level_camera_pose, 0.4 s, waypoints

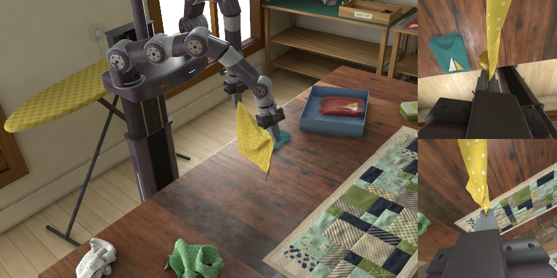R 181 913 1314, 23 97 -7, 88 -17 44, 3. L 46 916 1596, 0 100 -1, -90 0 -43, 5. Base. Camera 1214, -5 56 83, 100 9 0
R545728578523597493588483544003 L512729649500600499410500457005 B500500500

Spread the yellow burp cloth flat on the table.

R537729575523597490589483542000 L505730646499600504408500460000
